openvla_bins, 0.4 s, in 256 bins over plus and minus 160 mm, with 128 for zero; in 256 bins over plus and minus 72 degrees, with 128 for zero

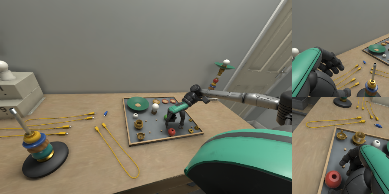R 148 156 556, -12 98 16, -98 -10 -15, 37, tips 15 11 125, 15 83 126, 6 43 75, -10 40 66, -22 39 60. L -476 -3 149, 45 60 65, -5 75 -66, 39, tips 15 -20 124, 21 -74 125, 4 -74 125, -12 -75 122, -28 -77 109. Base. Head -41 24. Camera 476, 15 -82 -55

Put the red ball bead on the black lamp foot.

127 133 130 128 128 128 98 128 128 128 128 128 128 128 128 128 128 128 128 128 128 128 128 128 128 128 128 128 104 128 128 128 128 128 128 128 128 128 128 128 128 128 128 128 128 128 128 128 128
